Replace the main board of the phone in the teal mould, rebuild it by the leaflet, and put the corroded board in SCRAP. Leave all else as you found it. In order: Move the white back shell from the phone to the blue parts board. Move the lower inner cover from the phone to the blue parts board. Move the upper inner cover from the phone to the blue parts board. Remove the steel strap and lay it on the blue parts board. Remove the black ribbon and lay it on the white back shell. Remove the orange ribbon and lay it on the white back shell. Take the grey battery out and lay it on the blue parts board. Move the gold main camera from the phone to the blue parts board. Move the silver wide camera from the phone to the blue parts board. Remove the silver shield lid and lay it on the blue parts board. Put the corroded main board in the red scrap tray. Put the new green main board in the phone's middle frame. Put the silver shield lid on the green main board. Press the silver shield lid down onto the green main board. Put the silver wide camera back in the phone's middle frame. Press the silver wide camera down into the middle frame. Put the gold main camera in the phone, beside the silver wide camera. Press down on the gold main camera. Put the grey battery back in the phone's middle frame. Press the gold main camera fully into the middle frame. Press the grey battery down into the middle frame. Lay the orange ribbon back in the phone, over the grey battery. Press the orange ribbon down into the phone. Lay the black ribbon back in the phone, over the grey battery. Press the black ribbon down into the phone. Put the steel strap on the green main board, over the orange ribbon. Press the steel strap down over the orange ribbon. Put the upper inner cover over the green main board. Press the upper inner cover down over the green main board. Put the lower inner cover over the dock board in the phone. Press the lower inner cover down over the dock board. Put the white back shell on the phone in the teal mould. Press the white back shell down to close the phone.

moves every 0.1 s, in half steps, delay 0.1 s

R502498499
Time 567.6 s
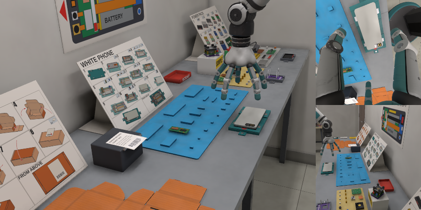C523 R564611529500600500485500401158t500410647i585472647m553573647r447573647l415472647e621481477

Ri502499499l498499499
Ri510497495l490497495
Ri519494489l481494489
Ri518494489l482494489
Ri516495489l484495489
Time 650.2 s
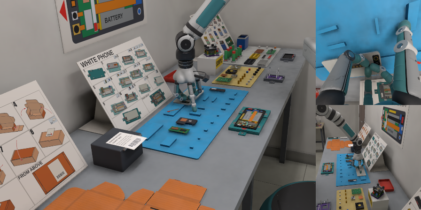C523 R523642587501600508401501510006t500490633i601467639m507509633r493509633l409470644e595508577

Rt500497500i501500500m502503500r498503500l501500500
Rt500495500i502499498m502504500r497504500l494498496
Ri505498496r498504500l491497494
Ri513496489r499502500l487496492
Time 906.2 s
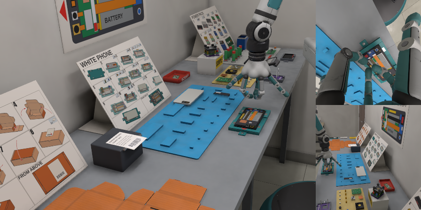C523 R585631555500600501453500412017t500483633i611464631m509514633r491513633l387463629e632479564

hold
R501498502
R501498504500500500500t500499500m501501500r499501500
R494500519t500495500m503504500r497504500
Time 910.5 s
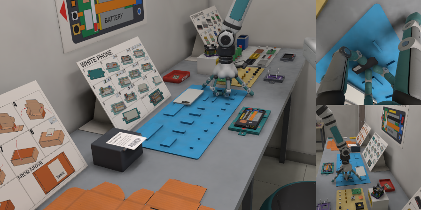C523 R565646604498600501448500414022t500481632i610464632m511515631r489516632l390465632e611493589

R502496501i496501503m499498499r501498499l506502504
Ri495502504l506502504
R502496501i494502504m499498499l505502504
R502494501
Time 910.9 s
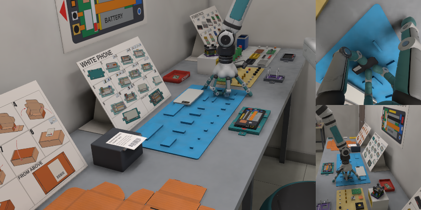C523 R565646604498600501448500414021t500481632i604466637m511515632r489515632l397467637e611493589

R502494501l503501502
R502492501i497501502l504501503
R502488501
R502480501
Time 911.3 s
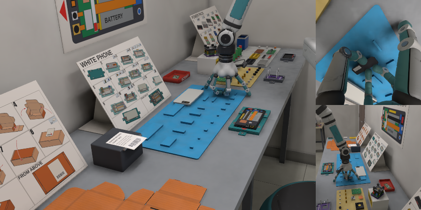C523 R565645604498600501448500414021t500481632i599468640m511515632r489515632l401468640e612492589

R502472501
R506456493
R512446481498500499500
R526454447498498499500
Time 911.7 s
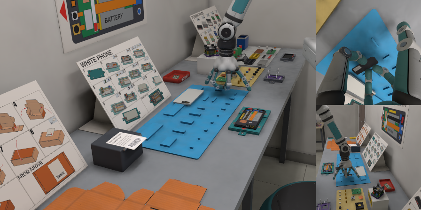C523 R566637603498600501448500414021t500481632i598468641m511515632r489515632l402468641e617488587

R539472416
R547486397501496498500
R550494392499496498500
R551496390498496499500
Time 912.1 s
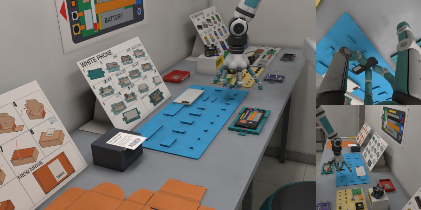C523 R574632584499600501450501413021t500481632i598468641m510515632r489515632l402468641e625482578

R550496392498496499500
R548496399
R543498410497498497500
R533502430
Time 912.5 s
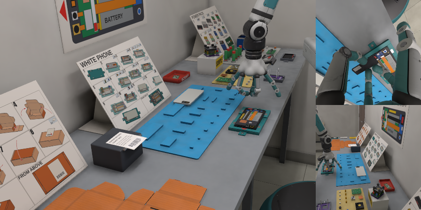C523 R584631561499600501452501412021t500481632i598468641m510515632r490515632l402468641e632479568

R522506452496498499500
R511504476
hold
hold
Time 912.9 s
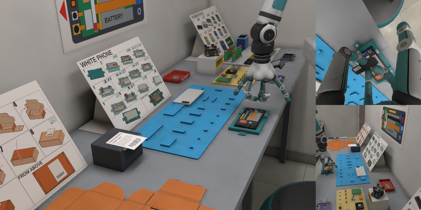C523 R588632552500600500453500412020t500482632i598468641m510515632r490515632l402468641e633478563

R501500502
hold
hold
hold
hold
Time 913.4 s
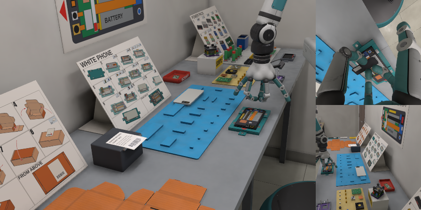C523 R588632552500600500453500412019t500482631i598468641m510514631r490515631l402468641e633479563

hold
R501498502
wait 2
R501516502502500501500
R501534504502502501500
R499542504
R499538504502502501500
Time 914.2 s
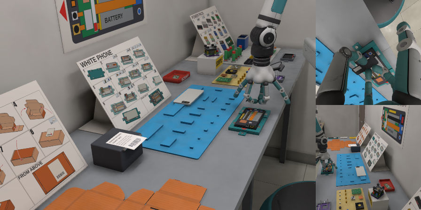C523 R588636552500600501453501412019t500482631i598468641m510514631r490515631l402468641e629481562

R501528502
R502518501
R504512501
R502506501
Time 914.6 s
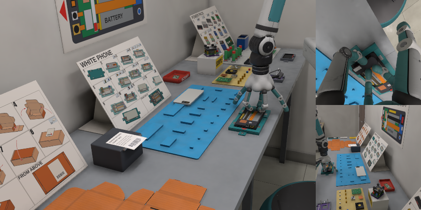C523 R588643553500600502452502412019t500482631i598468641m510514631r490514631l402468641e622485560

R501502502
hold
hold
hold
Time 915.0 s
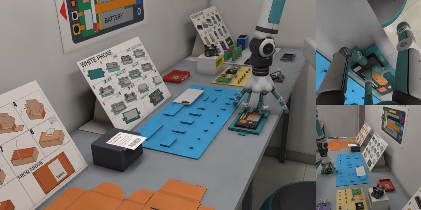C523 R588644553500600502452501412019t500482631i598468641m510514631r490514631l402468641e621485560

Rt500499500i504499497m501501500r499501500l496499497
Rt500495501i510497493m503504501r497504501l490496492
Rt500493501i512496491m505506501r495506501l488496491
Rt500493501i511496492m505506501l489496491
Ri507497494r496504501l493498494
Rr499502501
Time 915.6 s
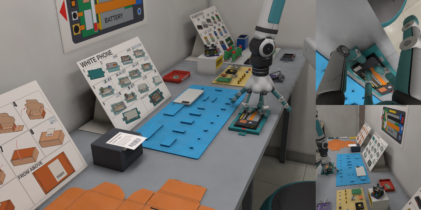C523 R588644553500600502452501412031t500476632i609465633m514519632r486519632l391465633e620485560

hold
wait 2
R502498501
R502494501
R502490501
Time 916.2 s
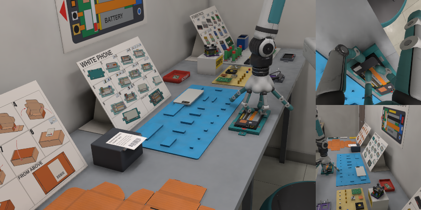C523 R588644553500600502452501412035t500474632i613463629m515521632r485521633l388464629e621485560

hold
hold
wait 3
Rt500504500m498498500r502497499
Rt500505500m497496500r503495499
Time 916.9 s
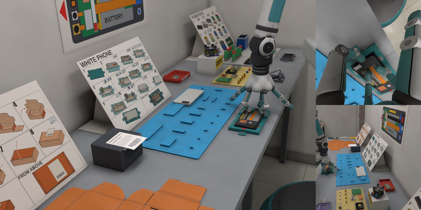C523 R588643553500600502452501412035t500474632i613463629m515521632r485521633l388464629e622484560

Rt500505500r503496500
Rt500504500m497496500r502496500
Rt500504500m497496500r503496500
Rt500504500m497496500r503496500
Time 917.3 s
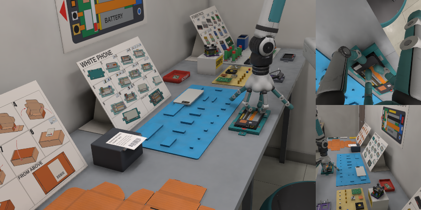C523 R588643553500600502452501412025t500480632i613463629m512517632r488517633l388464629e622484560

Rt500504500m497496500r503496500
Rt500504500m497496500r503496500
Rt500504500m497496500r503496500
Rt500505500m497496500r503496500
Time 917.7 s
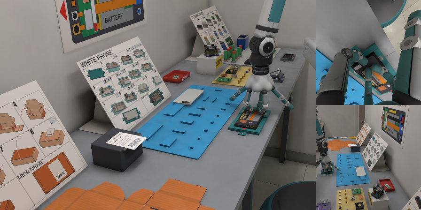C523 R588643553500600502452501412014t500485632i613463629m509513633r491512633l388464629e622484560

Rt500502499m499498499r501498499
Rt500508494i498501502m495493494r505493494l503501503
Rt500502501i500501500m499499500r501499500l499500500
Rt500504498i499501501m497496497r503496497l502501502
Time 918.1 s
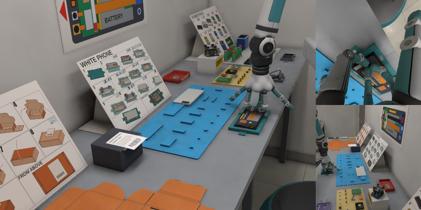C523 R588643553500600502452501412005t500490631i612463629m507509632r493508632l388464630e622484560

Rt500497504i501500499m499502502r501502502l498499499
Rt500498502m499501501
R498498506498500501500t500498502
R488500511498498501500
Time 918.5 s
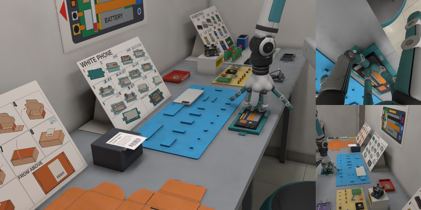C523 R588643553500600501452501412004t500490633i612464630m507508633r493507633l387463629e622484560

R488502513498498499500
R493506508498498499500
R499508504
R501508502m498500500
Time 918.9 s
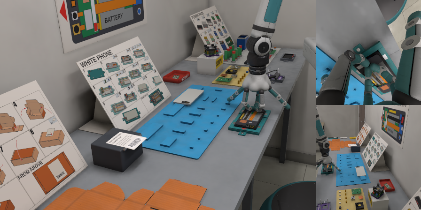C523 R586644554500600500453500412004t500490632i612464630m508508632r494507632l388463630e620485562

R501510502
R501514502r500501501
R501514502m497501501
R501516502t500499502
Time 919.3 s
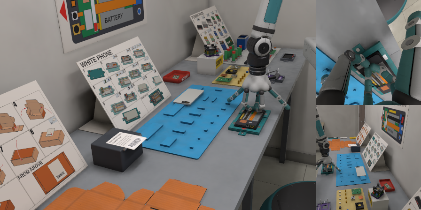C523 R586644554500600500453500412003t500491631i612464630m508507632r494507631l388463630e619486562

Rm496501502r500502502
Rm498502502r500502502
Rt500501500i498500501m497500500r502500500l500501500
Rt500503498i494502505m496498498r503498498l503501503
Rt500505497m496497497r503497497l506502506
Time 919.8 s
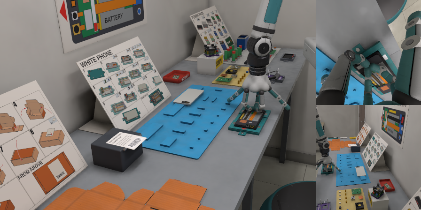C523 R586644554500600500453499412003t500491631i612464630m508507631r494507631l388464630e619486562

R503512505t500503498m496498498r503498498l503501503
R505504506t500498501i501500499m498501501r501502501l500500499
R503494505t500494503i505498496m500504503r499505503l495498495
R503478505t500493503i506498495m501505503r498506503l494498494
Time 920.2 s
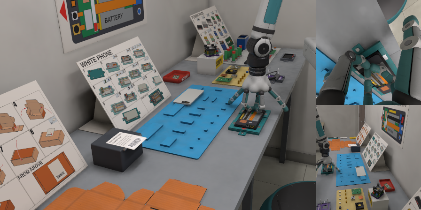C523 R586644554500600500453499412001t500493629i607465634m508506630r494506630l393465635e619486562

R503462503
R502454501r499502501
R502462501
R502482501
